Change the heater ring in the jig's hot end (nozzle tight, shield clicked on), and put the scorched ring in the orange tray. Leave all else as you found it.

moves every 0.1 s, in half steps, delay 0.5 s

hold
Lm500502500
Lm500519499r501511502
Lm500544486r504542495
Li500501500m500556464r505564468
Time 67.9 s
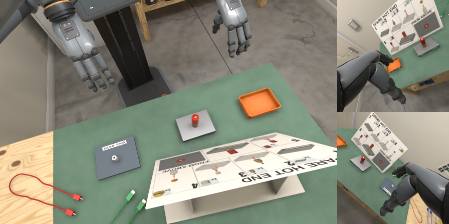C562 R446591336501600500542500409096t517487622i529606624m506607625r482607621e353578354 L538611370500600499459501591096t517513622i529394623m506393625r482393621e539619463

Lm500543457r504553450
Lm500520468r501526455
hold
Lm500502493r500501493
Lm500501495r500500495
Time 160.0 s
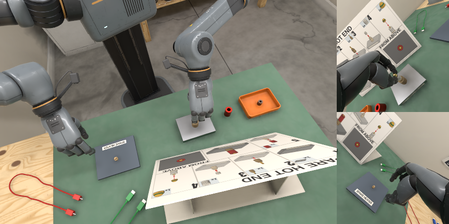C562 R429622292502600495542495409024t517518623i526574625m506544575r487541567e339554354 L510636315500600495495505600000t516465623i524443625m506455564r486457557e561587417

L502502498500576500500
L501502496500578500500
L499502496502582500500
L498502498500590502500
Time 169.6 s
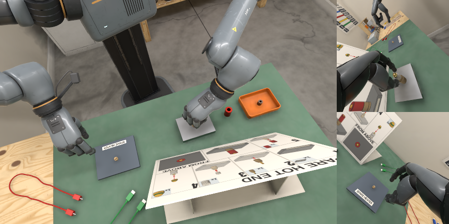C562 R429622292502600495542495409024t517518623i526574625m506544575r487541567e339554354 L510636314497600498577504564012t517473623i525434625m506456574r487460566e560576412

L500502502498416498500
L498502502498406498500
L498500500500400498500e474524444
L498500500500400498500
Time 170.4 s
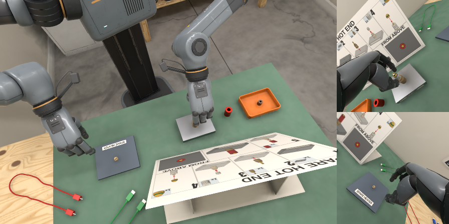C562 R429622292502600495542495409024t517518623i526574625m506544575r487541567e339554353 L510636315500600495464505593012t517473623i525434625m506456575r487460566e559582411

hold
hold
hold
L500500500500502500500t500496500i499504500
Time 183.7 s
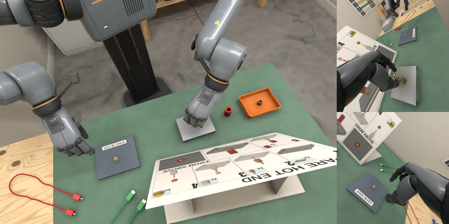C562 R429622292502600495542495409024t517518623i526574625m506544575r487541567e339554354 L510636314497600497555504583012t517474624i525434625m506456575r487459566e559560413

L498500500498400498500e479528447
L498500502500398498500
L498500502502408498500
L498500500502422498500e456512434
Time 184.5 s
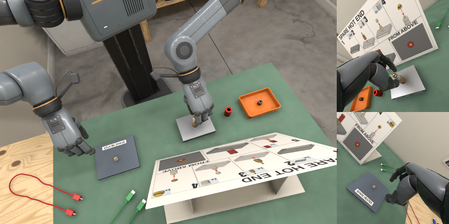C562 R429622292502600495542495409024t517518623i526574625m506544575r487541567e339554354 L510636315502600495440505580012t517474624i525434625m506456575r487459566e555577402

Li500501500
L500500500500502500500t500495500i499506500
L500500502500504500500
L501500504500504500500t500495500i499506500
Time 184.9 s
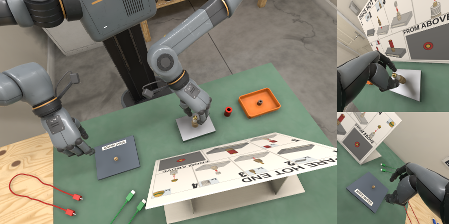C562 R429622292502600495542495409024t517518623i526574625m506544575r487541567e339554354 L509637315504600496418505558012t517474624i525434625m506456575r487459566e551578397

L502500502500504500500t500496500i499506500
Lt500496500i500502500
L500500502500504500500t500496500i500501499
L498500502500506500500t500497499i499506498
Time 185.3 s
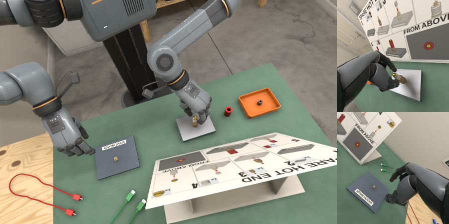C562 R429622292502600495542495409024t517518623i526574625m506544575r487541567e339554354 L510637315504600497419505558009t517472624i525436625m506456575r487459566e551578397

L500500500500506500500t501493498i499513496m500500498r500500498
L500500500500510500500t501489496i498518494m500500497r500500497
L500500502500518500500t502488496
L500502502500534500500t502487496i499517494m500500497r500500497
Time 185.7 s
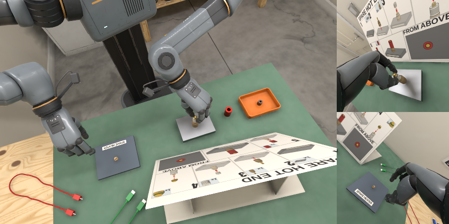C562 R429622292502600495542495409024t517518623i526574625m506544575r487541567e339554354 L510637316504600496420505560002t517467624i525440626m506456575r487459566e552578398

L500502500500554500500m500500497r500500497e529484542
L500502500500574502500m500500497
L500502500502590502500i499515494m500500497r500500497
L500502500500598502500t503489497i499514495m500500497e529476562
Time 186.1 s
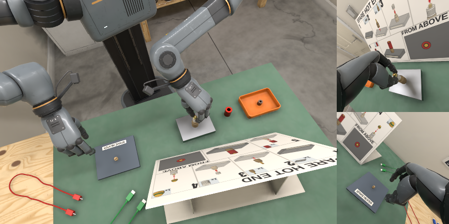C562 R429622292502600495542495409024t517518623i526574625m506544575r487541567e339554354 L510636315504600496425506566000t516465623i524442625m506456572r487459564e553578400

L500502500500596502500t503491497i499512495m500500497r500499497
L498502500500584502500t503492498i499511496m500500497
L500502500500574502500t503494498i499510496r500499498e497456505
L500502500500568502500m500499498r500499498
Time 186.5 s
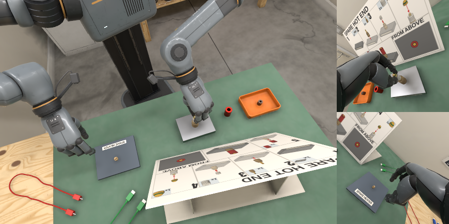C562 R429622292502600495542495409024t517518623i526574625m506544575r487541567e339554354 L510636315502600495461505592000t515465623i524443626m506456569r487459561e559575411

L502502498500564502500t503492498i499511496
L500502498500562502500t503489497i499513495r500499499e495516483
L500502500500562500500t503486496i499515494e499550482
L500502500500572500500
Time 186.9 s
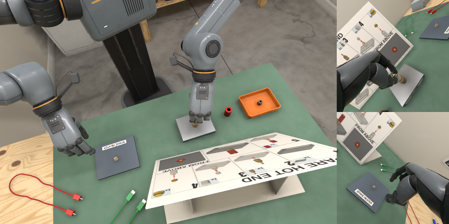C562 R429622292502600495542495409024t517518623i526574625m506544575r487541567e339554353 L510636315499600495526505596000t515465623i524443625m506456565r487458558e561567416

L498502498500586502500
L498502498500594502500
L498502498500596500500t503487496e445532416
L498502498500596500500
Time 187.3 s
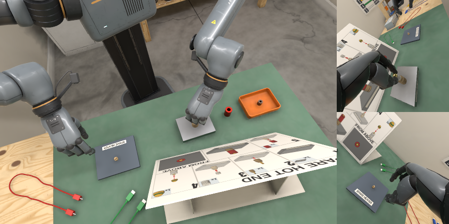C562 R429622292502600495542495409024t517518623i526574625m506544575r487541567e339554354 L510636314497600496567505574000t517466623i524443625m506455564r486457556e560569412

L498502498502598500500
L498502498502586498500
L498502500502572498500t502488496i499514494e427496441
L500502500500546498500
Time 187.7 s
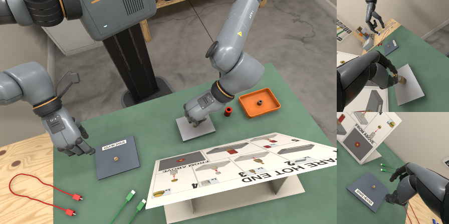C562 R429622292502600495542495409024t517518623i526574625m506544575r487541567e339554353 L510636314495600498598506519000t516465623i524443625m506455564r486457556e553579399

hold
Lt503486495
hold
hold
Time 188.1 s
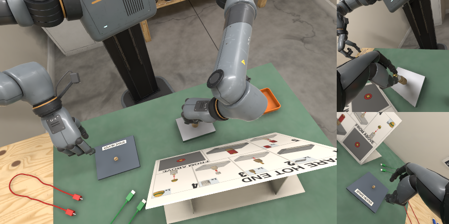C562 R429622292502600495542495409024t517518623i526574625m506544575r487541567e339554353 L509636314494600502589506454000t517466623i524443625m506455564r486457556e537581383

L500502500502498498500t502492498i499509497
L500502500500496498500t500499500i500502500
L502502500500494500500t500501500i500499500
L502502500500490500500t500502500i500499500
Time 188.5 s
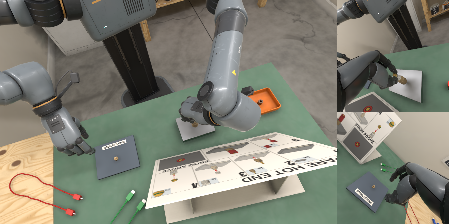C562 R429622292502600495542495409024t517518623i526574625m506544575r487541567e339554354 L509637314495600503581506442000t516466623i524443625m506455564r486457556e534580382

L502502500500474500500t500502500i500498499
L502502500500456500500t500503500i500498500
L504500499500432500500t501507500i501492499m500501503r500501503e564494556
L504500501500410500500t501508500i501491500m500501507r500501505
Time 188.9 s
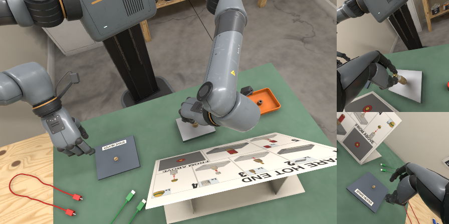C562 R429622292502600495542495409024t517518623i526574625m506544575r487541567e339554354 L509636314496600503583505444001t516467623i524442625m506455564r486457556e535580382

L503498504500400500500t501504500i501494500m500502507r500501505
Re498500500 L503498504500400500500i500498500m500500506r500501505e566470588
L502498502498402500500t500498500i500501500m500500505r500501505
L500498502498406498500r500501505e534440567
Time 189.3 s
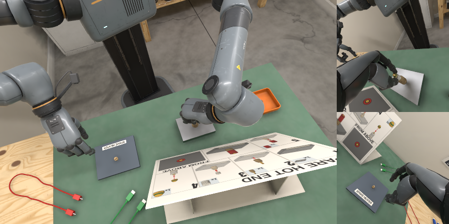C562 R429622292502600495542495409024t517518623i526574625m506544575r487541567e339554354 L509637314495600502596505474007t516470623i525439625m506456564r486457557e544580389

L500498502498416500500e516428544
L500498502498430500500
L501500504498438500500e506476523
L499500504500436500500e515526526
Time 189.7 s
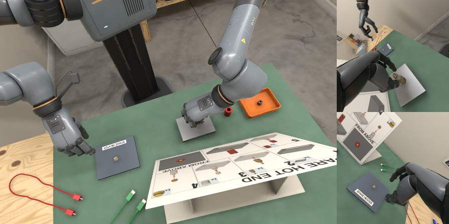C562 R429622292502600495542495409024t517518623i526574625m506544575r487541567e339554354 L510637314496600499592504538013t517475623i525433625m506457572r487459562e558575407

L499502504500428500500e516556520
L500500502498422498500
L498498502498414498500
L496498501498402498500
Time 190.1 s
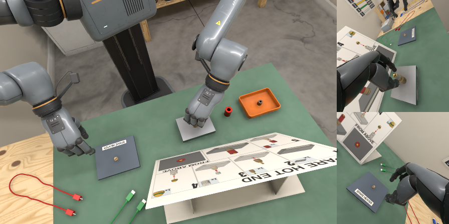C562 R429622292502600495542495409024t517518623i526574625m506544575r487541567e339554353 L510637314497600497556504583011t517473623i525434625m506457574r487460567e560563414

L496500501500398498500e471522436
L498502502500400498500
L500500502499412496500
L498500502501428496500
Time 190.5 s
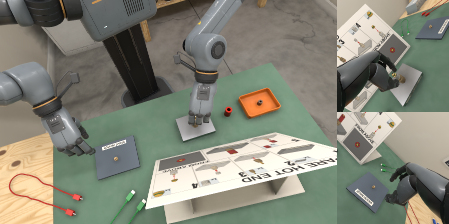C562 R429622292502600495542495409024t517518623i526574625m506544575r487541567e339554354 L510637315500600496495504600011t517473623i525434625m506457574r487460567e561574415

L498500500502458498500
hold
hold
hold
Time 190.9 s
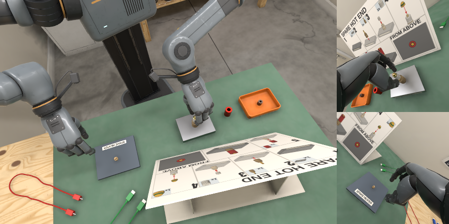C562 R429622292502600495542495409024t517518623i526574625m506544575r487541567e339554353 L510637316502600495436505577011t517473623i525434625m506457574r487460567e555579402

L500500498t500499500i500502500
L499500496502504500500t500496500i500504500
Li500504500
L500498500500504500500t500496500i500505500e502490502
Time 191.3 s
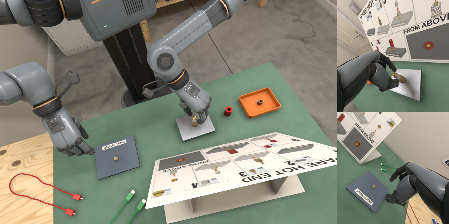C562 R429622292502600495542495409024t517518623i526574625m506544575r487541567e339554353 L510637316504600496419505558011t517473623i525434625m506457574r487460567e551581397

Lt500497500i500505500
L500500500500504500500t500497500i500505500
L500500500500506500500t500497500i500504500
L500500502500506500500t500501500i500501500
